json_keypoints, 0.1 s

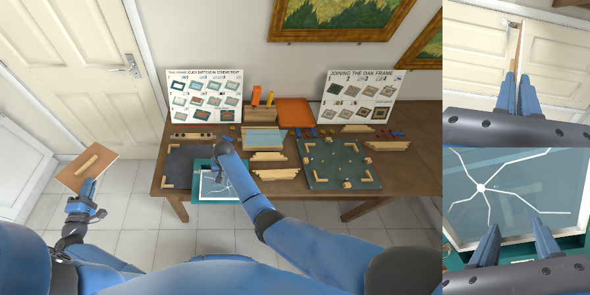R 527 0 30, 5 4 -100, -1 100 4, 50. L 414 501 182, 100 9 0, 0 0 -100, 10. Base. Head 0 55. Camera 102 0 858, 57 0 -82, 0 -100 0
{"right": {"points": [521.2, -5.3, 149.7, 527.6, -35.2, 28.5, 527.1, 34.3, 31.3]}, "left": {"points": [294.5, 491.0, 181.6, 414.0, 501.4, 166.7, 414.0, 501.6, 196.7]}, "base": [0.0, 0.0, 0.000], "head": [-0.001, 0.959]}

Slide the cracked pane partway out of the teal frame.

{"right": {"points": [509.0, -5.6, 147.4, 514.7, -35.5, 26.3, 514.3, 34.0, 29.1]}, "left": {"points": [294.6, 490.8, 181.6, 414.2, 501.3, 172.2, 414.1, 501.3, 192.2]}, "base": [-0.2, -0.1, 0.000], "head": [-0.004, 0.960]}
